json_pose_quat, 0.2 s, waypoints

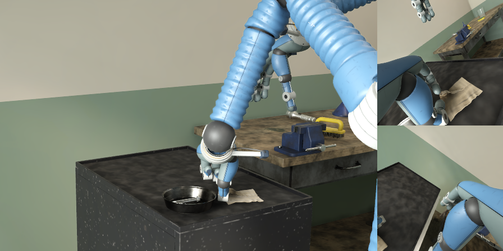R 654 68 267, 0 0 -100, 100 0 0, 154, tips 26 -17 196, 37 167 199, 7 168 200, -22 168 194. L 604 279 23, 26 -17 -95, -80 51 -31, 7, tips 29 -51 176, 32 -99 179, 10 -70 119, -18 -64 106. Camera -812 1315 618, 82 -53 -22, -54 -84 2
{"right": {"position": [0.654, 0.068, 0.267], "rotation": [0.000, 0.707, 0.707, -0.002], "gripper": 0.154, "thumb": [0.026, -0.017, 0.196], "index": [0.037, 0.167, 0.199], "middle": [0.007, 0.168, 0.200], "ring": [-0.022, 0.168, 0.194]}, "left": {"position": [0.604, 0.279, 0.023], "rotation": [0.075, -0.474, 0.866, -0.141], "gripper": 0.007, "thumb": [0.029, -0.051, 0.176], "index": [0.032, -0.099, 0.179], "middle": [0.010, -0.070, 0.119], "ring": [-0.018, -0.064, 0.106]}}

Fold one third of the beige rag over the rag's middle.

{"right": {"position": [0.654, 0.068, 0.268], "rotation": [0.000, 0.707, 0.707, -0.001]}, "left": {"position": [0.595, 0.282, 0.043], "rotation": [0.059, -0.511, 0.852, -0.097], "thumb": [0.029, -0.052, 0.176], "middle": [0.010, -0.070, 0.118], "ring": [-0.018, -0.065, 0.106]}}
